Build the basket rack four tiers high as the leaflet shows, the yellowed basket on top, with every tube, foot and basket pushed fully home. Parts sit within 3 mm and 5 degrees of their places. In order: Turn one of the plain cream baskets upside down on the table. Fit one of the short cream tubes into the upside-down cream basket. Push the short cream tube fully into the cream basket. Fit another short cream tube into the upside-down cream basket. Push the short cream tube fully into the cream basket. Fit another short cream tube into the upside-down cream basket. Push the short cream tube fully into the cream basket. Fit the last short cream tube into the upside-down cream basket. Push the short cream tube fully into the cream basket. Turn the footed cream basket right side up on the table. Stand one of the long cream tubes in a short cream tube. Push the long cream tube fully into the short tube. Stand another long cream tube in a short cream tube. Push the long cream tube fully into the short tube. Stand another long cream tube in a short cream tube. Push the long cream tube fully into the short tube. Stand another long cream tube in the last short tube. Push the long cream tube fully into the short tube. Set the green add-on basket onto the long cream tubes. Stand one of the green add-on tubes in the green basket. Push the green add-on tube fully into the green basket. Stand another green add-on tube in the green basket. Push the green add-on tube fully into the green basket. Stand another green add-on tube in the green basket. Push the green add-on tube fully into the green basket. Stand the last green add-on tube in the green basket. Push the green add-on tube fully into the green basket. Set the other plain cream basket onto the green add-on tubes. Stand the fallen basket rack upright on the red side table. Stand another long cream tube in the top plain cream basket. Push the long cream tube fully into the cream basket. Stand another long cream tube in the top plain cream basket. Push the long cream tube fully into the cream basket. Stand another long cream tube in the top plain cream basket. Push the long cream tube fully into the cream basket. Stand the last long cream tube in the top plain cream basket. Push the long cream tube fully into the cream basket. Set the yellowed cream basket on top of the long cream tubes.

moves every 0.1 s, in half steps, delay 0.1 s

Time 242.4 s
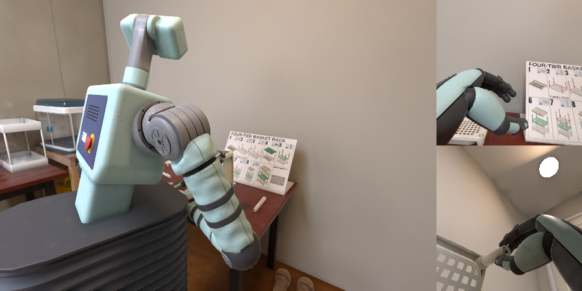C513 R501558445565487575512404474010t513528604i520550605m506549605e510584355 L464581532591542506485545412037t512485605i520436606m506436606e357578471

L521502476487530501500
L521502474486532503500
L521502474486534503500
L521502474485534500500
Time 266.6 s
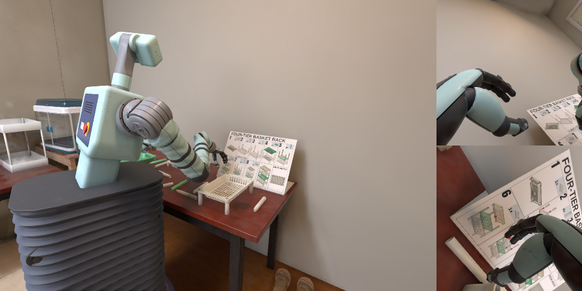C513 R507596535531595491562487577055t512506605i520573605m505573605e480572447 L437565557596529493471592476038t512486604i520436605m505435605e323573526

R538548486492498514500e524488495
R524536488497500507500e510494496
R511522489498500504500
R505510493
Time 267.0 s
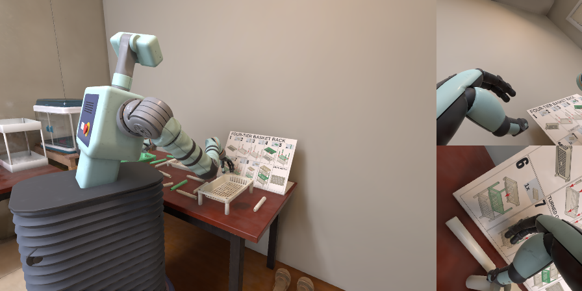C513 R515607532521596484562499578055t512506605i520573605m505573605e486569446 L438565557596529493471592476038t512486604i520436605m505435605e323573526

hold
hold
hold
R496506498t500505500i500495500m500495500
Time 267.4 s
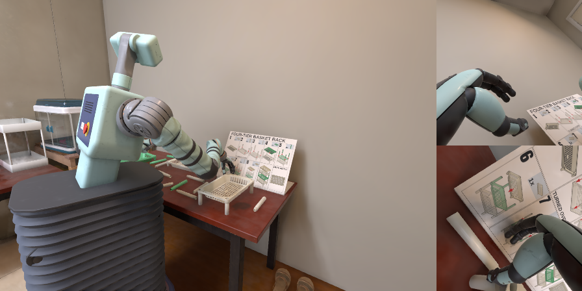C513 R516608532520597484562500579055t512506605i520573605m505573605e487569446 L437565557596529493471592476038t512486604i520436605m505435605e323573526

R496518498502500501500
R498526499t500505500i500495500m500495500
R498530499t500504500i500495500m500495500
R499526497t500504500i500495500m500495500
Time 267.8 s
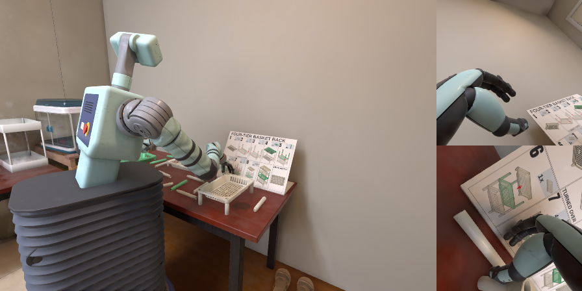C513 R515613532520597484562500579045t512511605i520568605m505568605e486569446 L437565557596529493471592476038t512486604i520436605m505435605e323573526

R499520497t500504500i500495500m500495500
R499514497t500504500i500495500m500495500
R501506498t500504500i500495500m500495500
Rt500504500i500495500m500495500
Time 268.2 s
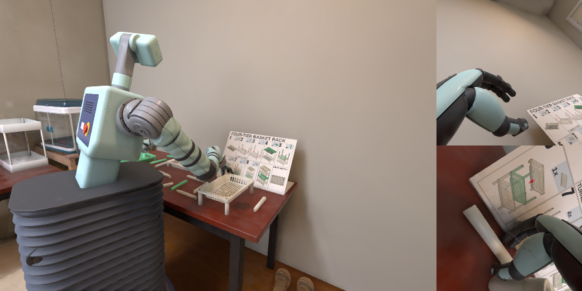C513 R515618532520597484562500579034t512515605i520562605m505561605e485570446 L437565557596529493471592476038t512486604i520436605m505435605e323572526

R498498499t500505500i500495500m500495500
Rt500505500i500495500m500495500
Rt500505500i500495500m500495500
Rt500505500i500495500m500495500
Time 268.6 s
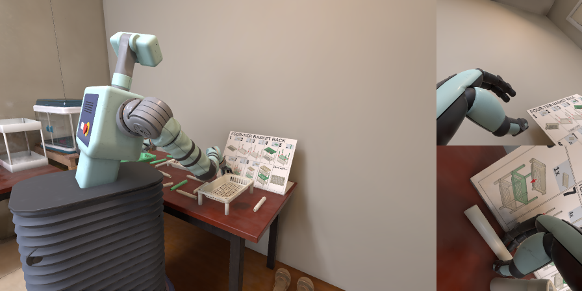C513 R515619532520597484562500579022t513520605i520556605m505555605e485570446 L437565557596529493471592476038t512486604i520436605m505435605e323572526

Rt500505500i500495500m500495500
Rt500505500i500495500m500495500
Rt500501500i500495500m500499500
R499490497t500505499i499498499m500498499
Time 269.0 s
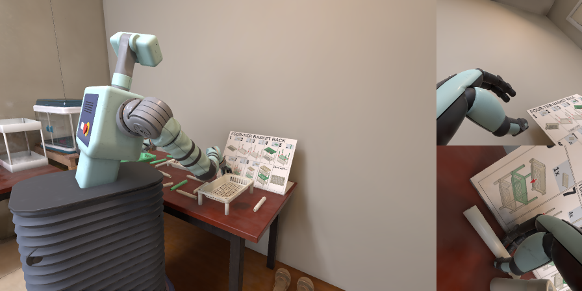C513 R515618532520597484562500579014t513524605i521551606m505551606e485570446 L437565557596529493471592476038t512486604i520436605m505435605e323573526

R499482497t501511496i499496498m500496497
R501468498t502517495i498495498m500493497
R502458496t502516495i499493498
R499454497i499492497m499492497
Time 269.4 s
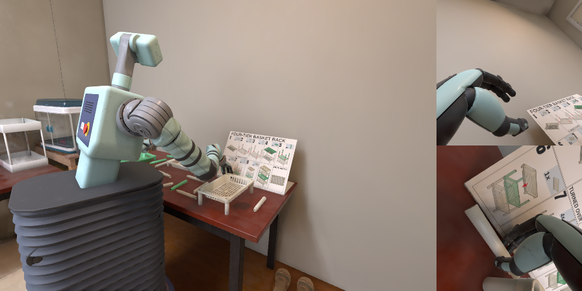C513 R515614532520597484562500579012t513526604i520551606m506551605e485570446 L438565557596529493471592476038t512486604i520436605m505435605e323573526

R499460497
R501474498
hold
hold
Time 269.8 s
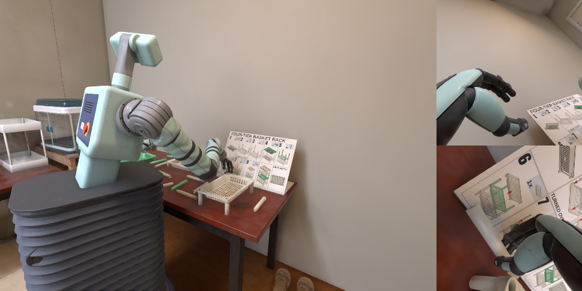C513 R515607532520597484562500579012t513526604i521550605m505550605e486569446 L438565557596529493471592476038t512486604i520436605m505435605e323573526

hold
Lt504498501i501496500m500499501
Lt524487499i501483499m500491502
Lt541469489i502465493m500472502
Lt540452474i502455482m499449489
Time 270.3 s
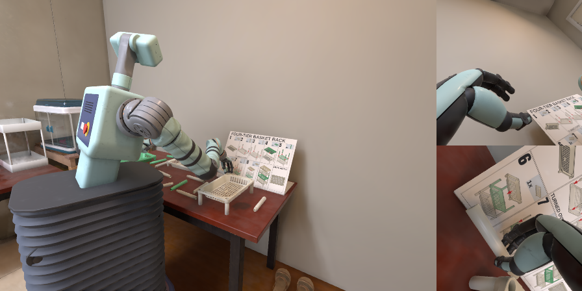C513 R515607532520597484562500579012t513526604i521550605m505550605e486569446 L437565557596529493471592476041t536474603i521418604m505424608e323573526

Lt518445463i501465480m499449479
Lt495454467i500480484
Lt488473480i500491492m499486489
Lt489488492i500495495m499495495
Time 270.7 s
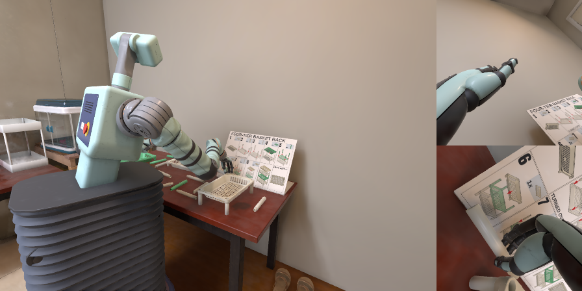C513 R515607532520597484562500579012t513526604i521550605m505550605e486569446 L437565557596529493471592476029t556420566i522383585m504375589e323572526

Lt493496498
R501492498504502502500 Lt496498500i500498498
R505486498510506502500 Li500499498
R512478498517512505500e516496487
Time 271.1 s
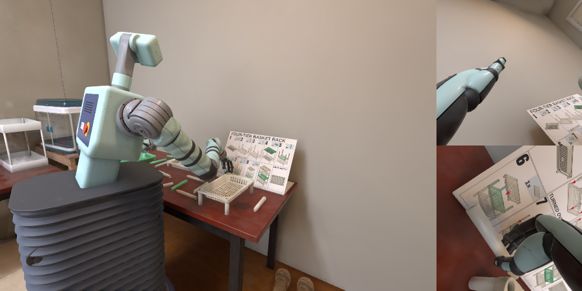C513 R516606532519597487564498577012t513526604i521550605m505550605e486570445 L437565557596529493471592476024t547413563i522380583m503372586e323573526

R515468500527516509500e520496482
R517464501531518509500e512502481
R516466498530518510500 Lt501500500
R514468497530518512500
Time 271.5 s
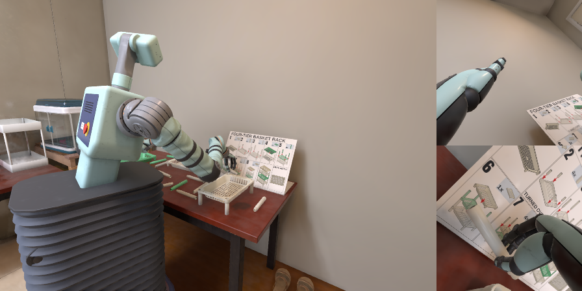C513 R519600533511599506574488567012t513526604i521550605m505550605e489570441 L438565557596529493471592476024t547413563i522382584m503372586e323572526

R513468499531516513500
R512470496531516513500
R513470495531516513500 Lt499499500
R510470496531514515500
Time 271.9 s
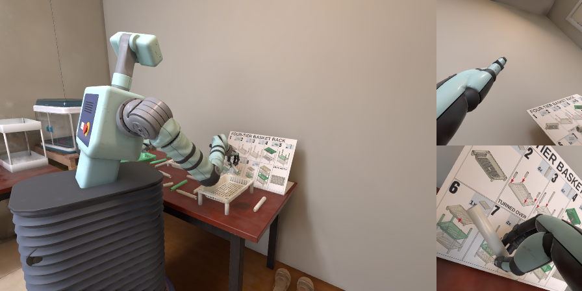C513 R521594534504597526582482555012t513526604i521550605m505550605e488572438 L437565557596529493471592476024t548413563i522382584m503372586e323572526

R507472494530512517500
R506474492531512519500 L509498493501500503500
R506476492531512519500e495512481 L530500484503502508500
R504478491528512520500e495512481 L556500474507504516500
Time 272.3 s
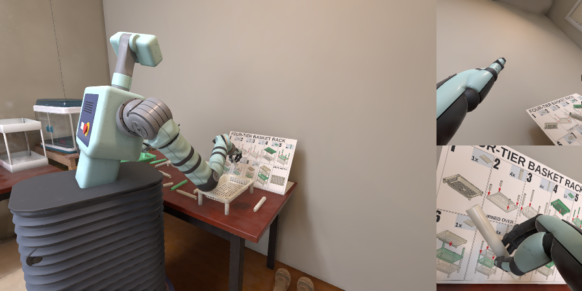C513 R523588534494588548589483542012t513526604i521550605m505550605e487575434 L439565557595530493469592476023t547413562i522382584m503371586e324573526

R503480488528510520500e491512481 L579502461509506521500
R501482487528510522500e486514481 L590504455509506525500
R497484486527508524500 L595504453508506527500
R496486483526508526500 L595504453511508526500
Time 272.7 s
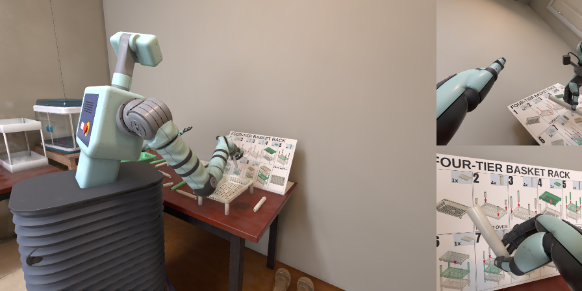C513 R523584532485574566594491532012t513526604i521550605m505550605e485578429 L457567548589545491454587483023t547413562i522382584m503371586e334572538

R494488482526506526500 L594504455511508526500
R494490482526506526500 L594504455510506528500
R492492482525506528500 L595504453510506528500
R491496479522504531500 L595504453510508528500
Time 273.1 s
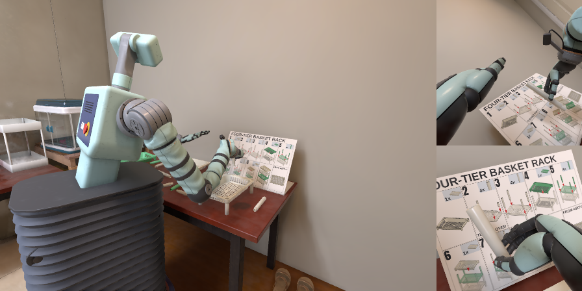C513 R522582529475556579596505526012t513526604i521550605m505550605e481582425 L479570539578562491437577492023t547413562i522382584m503371586e355568555

R490500476520504530500 L595502453510508528500
R489504478520504530500 L595502453511508526500
R489508478519502527500 L595504453509508525500
R491516481514500523500 L594504455509506525500
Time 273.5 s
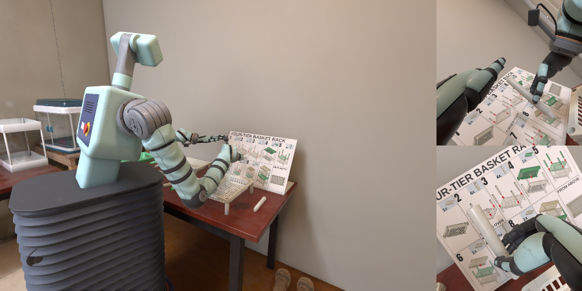C513 R520582525467536587594523526012t513526604i521550605m505550605e476585420 L500572529563577492423564501023t547413562i522382584m503371586e383559563

R493526486510500517500 L590502455509506525500e625434485
R495526491506500511500 L576500462508506523500
R496520494 L552498474507504516500
R496510498 L528498485503502508500
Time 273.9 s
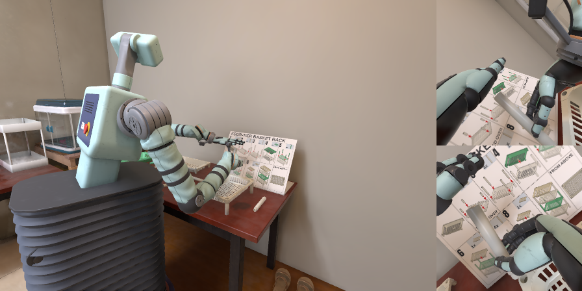C513 R518587522464526590591533527012t513526604i521550605m505550605e473587416 L518574521549587495413549508023t547413562i522382584m503371586e409546560

R496502500500500500500t500515495
hold
hold
L499496497
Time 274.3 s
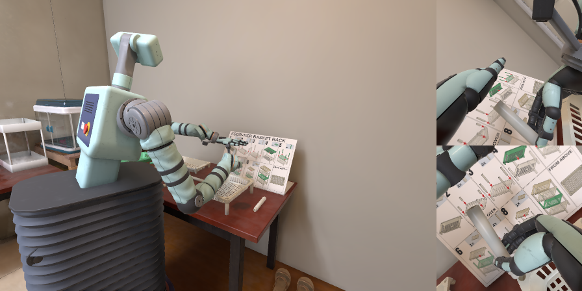C513 R518589522464526590591533527012t512526604i521550605m505550605e473587416 L520574520547588495412547509023t547413562i522382584m503371586e413544559

hold
L498496499
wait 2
R497502497493500506500t502515495m500492496
R495508496486500512500
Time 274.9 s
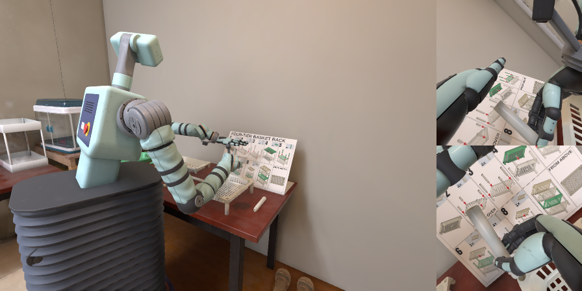C513 R518589522464526590591533527012t512526604i521550605m505550605e473587416 L520574519547588495412547509023t547413562i522382584m503371586e414544559

R497508497
R500506500
R502504501
R504500500
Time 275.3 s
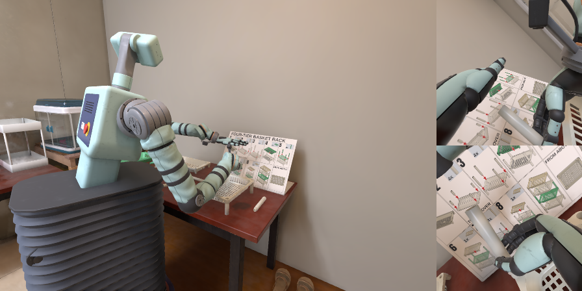C513 R518591522462529588589539525012t512526604i521550605m506550605e474587416 L520574520547588495412547509023t547413562i522382584m503371586e413544559

R504498500 L498502499
R504496502499500497500 L498510499
R496494498503500486500 L498516499
R489494495506500474500 L498518499
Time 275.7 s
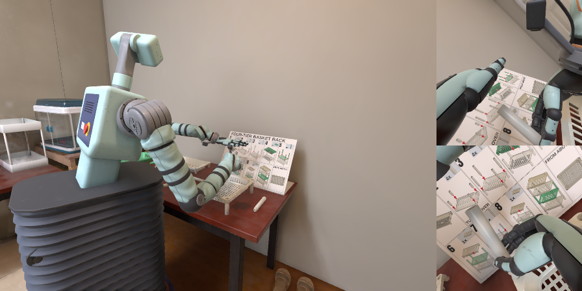C513 R519592522462530588589538525012t512526604i521550605m506550605e474586417 L520576519547588495412547509023t547413562i522382584m503371586e413544558

R484494496509500469500 L496518498
R483496495509500467500 L496518498
R483498495510500470500 L498518499
R484500496508500475500 L498518499
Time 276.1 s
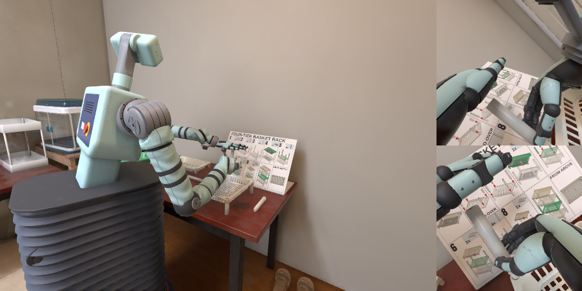C513 R517591521469532590595516527012t512526604i521550605m506550605e470588413 L520580519547588495412547509023t547413562i522382584m503371586e413548557

R490502498504500484500t503515496i498493498 L498514499
R494500500503500493500 L498506499
R496498498
R496498498 L498498499
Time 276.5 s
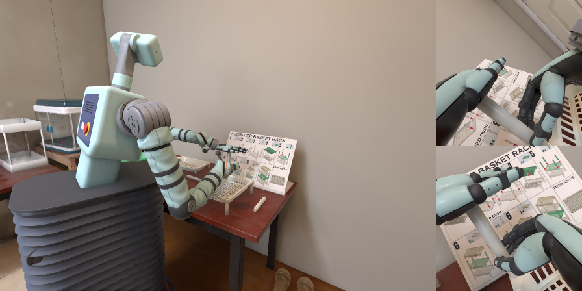C513 R515592521474532591596503527012t513525605i520550605m506550605e467590412 L520584520547588495412547509023t547413562i522382584m503371586e412550556

hold
hold
hold
hold
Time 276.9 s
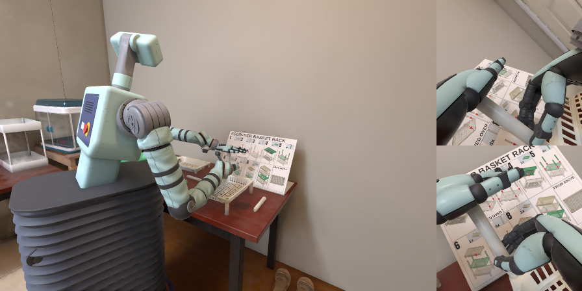C513 R514592521474532591596503527012t513526605i520551605m506550605e466590411 L520584520547588495412547509023t547413562i522382584m503371586e412550556

hold
hold
L496496500
Rt500515495i499492497
hold
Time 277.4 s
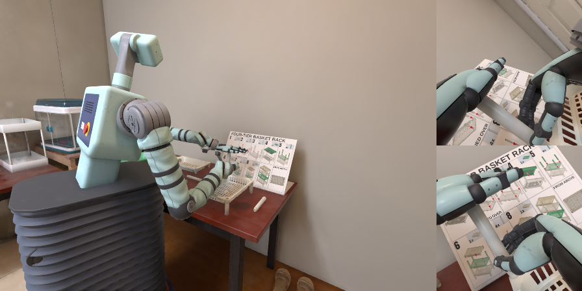C513 R514592521474532591596503527012t514526605i520551605m506550605e466590411 L520584520547588495412547509023t547413562i522382584m503371586e412550556

hold
R497498497505500493500
R494498493509500489500
R493498495508500492500
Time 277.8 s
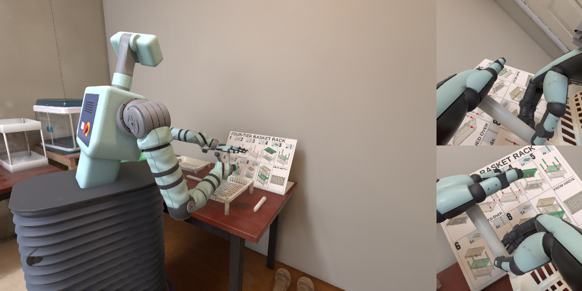C513 R514592521475530592596499527012t513525605i520550605m506550605e466590411 L519584520547588495412547509023t547413562i522382584m503371586e412550556

hold
R498498499501500498500
hold
hold
R500496500497500503500 L497504497
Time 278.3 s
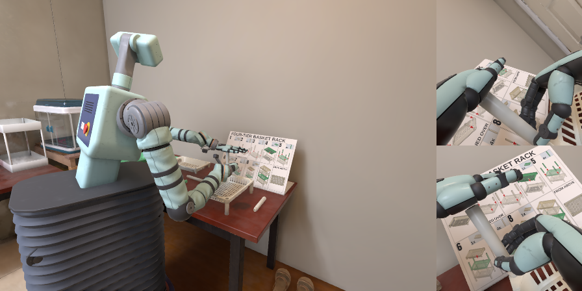C513 R514592520475529593596496527012t513525605i520550605m506550605e466590409 L519584520547588495412547509023t547413562i522382584m503371586e412550556

R501496503496500505500 L496510498
R501496503496500505500 L496510498
L498508499
R500498500499500502500 L498508499
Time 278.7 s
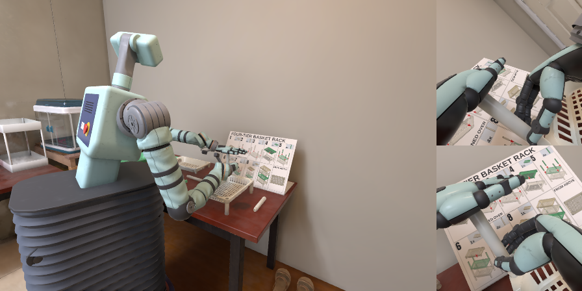C513 R514592521474530592596499527012t513525605i520550605m506550605e466590410 L519586520547588495412547509023t547413562i522382584m503371586e412551556

L498510499
R500500500 L500514500501500498500
R502504501 L501520503
R504506502 L501524503
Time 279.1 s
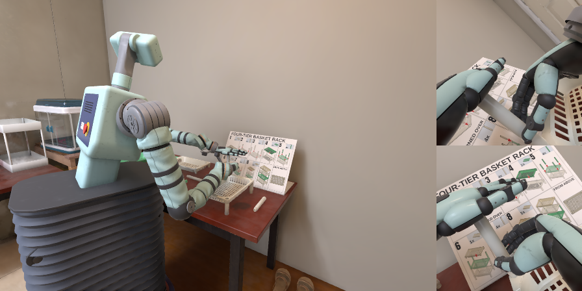C513 R514592521474531592596500527012t513525605i520550605m506550605e466590411 L519588519547588495413548509023t547413562i522382584m503371586e411553555

R503506503 L501526503499498497500
Rt502516495m499494498 L501522503
R502496501 L501520503
R502496501 L501520503
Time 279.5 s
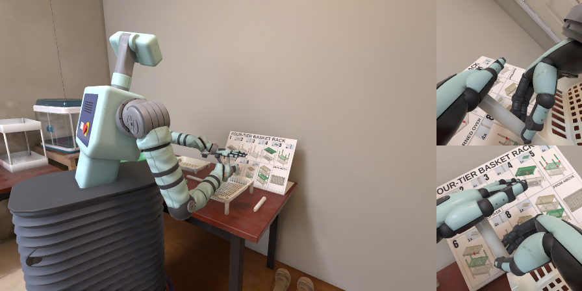C513 R515594521474531592596500527012t512525605i520550605m505549605e467589411 L520590520548588495413548508023t547413562i522382584m503371586e411554554

L501522503
L501522507
L500522511
L496522505
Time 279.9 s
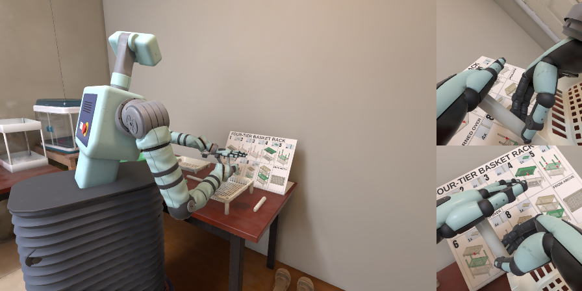C513 R515594521474531592596500527012t512525605i520550605m505550605e467589411 L520590520548588495413548508023t547413562i522382584m503371586e411554554

L493522497499500497500
L498520495
L505522493
L509520499
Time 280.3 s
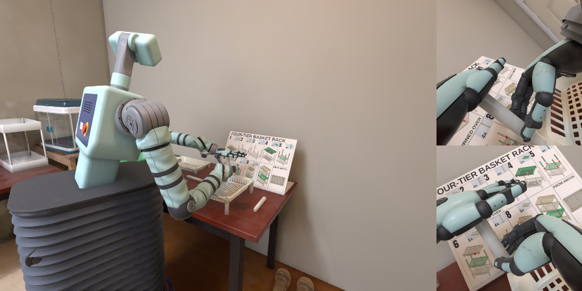C513 R514594521474531592596500527012t512524605i520549605m505549605e467589411 L519590519548588495413548509023t547413562i522382584m503371586e411554554

Ri499495498 L508520506
L504520506
L497520503
hold
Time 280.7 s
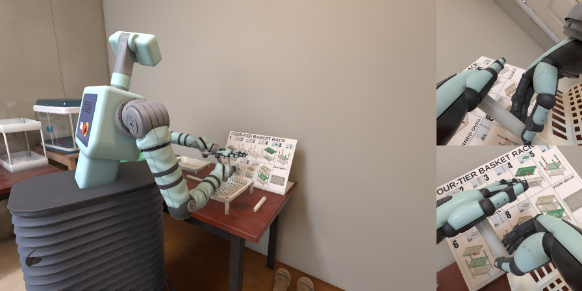C513 R515594521474531592596500527012t512525605i520550605m505549605e467589411 L520590520548587495413549509023t547413562i522382584m503371586e411554553

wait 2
L501524503
L501526503
L499528502
L501530503
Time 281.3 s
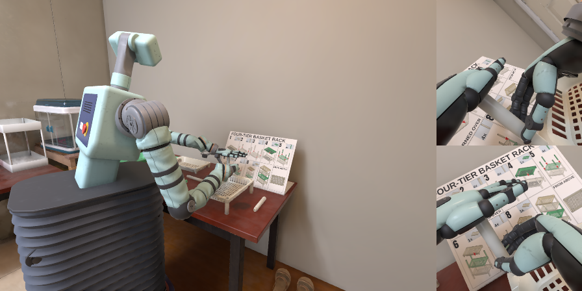C513 R515594521474531592596500527012t512525605i520550605m505549605e467589411 L520590520548587495413549509023t547413562i522382584m503371586e411555553

L501532503
hold
hold
R504498502
hold
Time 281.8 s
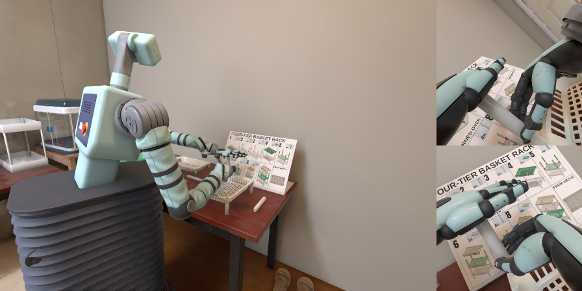C513 R515594521474531592596500527012t511525605i520550605m505549605e467589411 L519590520548588495413548509023t547413562i522382584m503371586e411554553

hold
R502500501
hold
hold
hold
R502500501
hold
hold
hold
R502500501
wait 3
Rt503513496i499495499m500495498 L498512506
Rt501505499i500498500m500498499 L491490507494498498500
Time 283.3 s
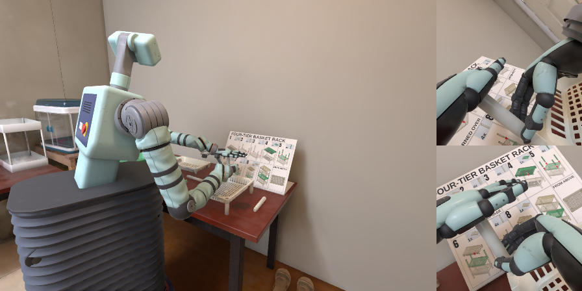C513 R514594521474531592596500527012t512525605i520550605m505550605e467589411 L519590520548588495413548509023t547413562i522382584m503371586e412554553

Rt499500500i500501500m500501500 L481458509489498495500
Rt499499500 L465430511484498491500
Rt499499500i500502500m500502500 L449424518478496491500
R495496496t499498500i500503500m500503500 L443432528471492492500
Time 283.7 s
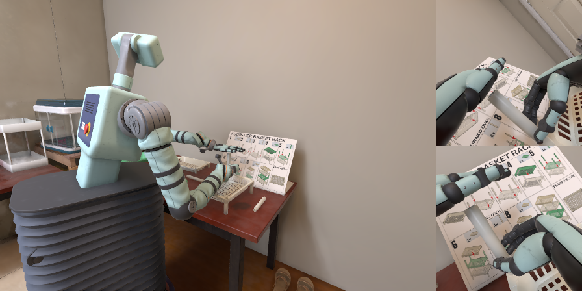C513 R515594521474531592596500527015t513523605i520551605m505551605e467590411 L516582522550586490414550504023t547413562i522382584m503371586e406553558

R501492483498498499500t499495500i500505500m500507500 L439444542469490491500
R505486467497496497500t500491499i500511500m500512500 L439454553469488491500
R502482453494490493500t500487499i500515500m500515500 L440462562472484490500e421498524
R496476446494484489500t500487500i500516500m500515500 L439470570473480491500e420502517
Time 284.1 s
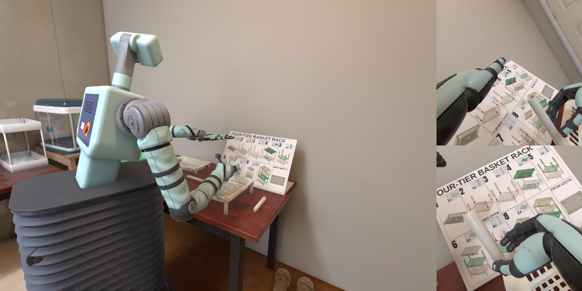C513 R515593518473532591596499528027t512518605i520557605m505558605e469589407 L503569530556579475417555486023t547413562i522382584m503371586e390553565

R485476453491478485500t500491500 L438482572477480493500
R476478464489472485500 L439494574481478494500
R470480473488470482500 L436504575483476495500
R467482475487470479500 L435512575484476496500
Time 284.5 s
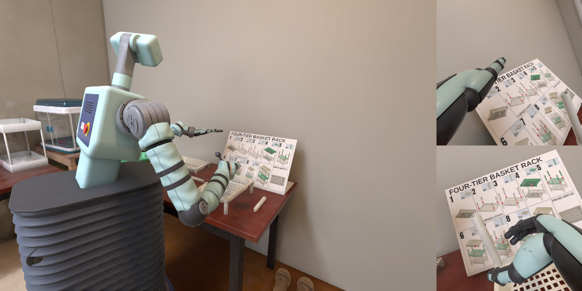C513 R513588507464541583590492543054t512506605i520573605m505572605e480583393 L490565546565571472425555464023t547413562i522382584m503371586e372554567

R463482478487470479500 L432520569488476497500
R463484485489470478500 L431526567490476498500
R460488486489470478500 L429532562491474501500
R460488488489470478500 L428536555495474502500
